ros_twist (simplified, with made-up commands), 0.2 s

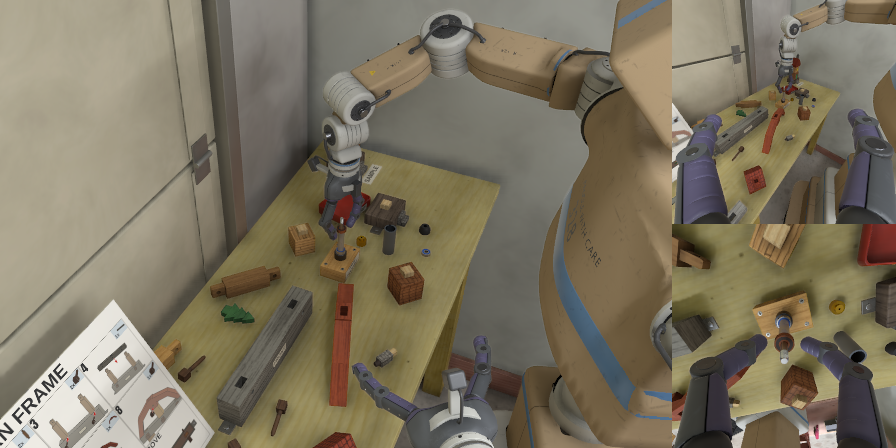R 441 -370 113, 0 0 -100, -61 -79 0, 34, tips 0 -25 146, 0 25 146. L 312 178 388, 25 -94 -22, -95 -28 12, 126, tips 0 75 146, 0 -74 147. Base. Camera 385 702 1035, 5 -76 -65, -100 -9 3

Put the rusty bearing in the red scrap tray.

right_twist: {linear: {x: 0.000, y: 0.000, z: 0.000}, angular: {x: 0.00, y: 0.00, z: 0.00}}
right_gripper: {position: 0.024}
right_thumb: {thumb_x: 0.000, thumb_y: 0.030, thumb_z: 0.000}
right_index: {index_x: 0.000, index_y: -0.020, index_z: 0.005}
left_twist: {linear: {x: 0.000, y: 0.000, z: 0.000}, angular: {x: 0.00, y: 0.00, z: 0.00}}
left_gripper: {position: 0.126}
left_thumb: {thumb_x: 0.000, thumb_y: 0.000, thumb_z: 0.000}
left_index: {index_x: 0.000, index_y: 0.000, index_z: 0.000}
cmd_vel: {linear: {x: 0.000, y: 0.000}, angular: {z: 0.00}}
